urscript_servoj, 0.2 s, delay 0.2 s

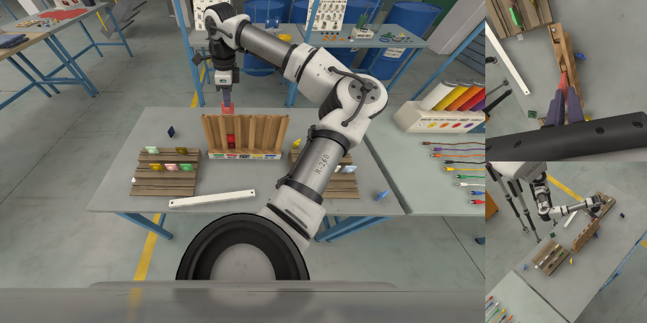R joints 43 106 -79 93 -73 100 -35, 752 55 297, 0 0 -100, 100 -2 0, 7. Torso joints 663. Base. Head 0 54. Camera 243 0 644, 58 0 -81, 0 -100 0
servoj([0.7479, 1.8521, -1.3784, 1.6293, -1.2731, 1.7400, -0.6194])
rq_move(239)
set_torso([0.663])
set_base([0.000, 0.000, 0.0000])
set_head([0.0010, 0.9503])

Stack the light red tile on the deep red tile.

servoj([0.7541, 1.8443, -1.3864, 1.6325, -1.2840, 1.7335, -0.6310])
rq_move(255)
set_base([0.000, 0.000, -0.0002])
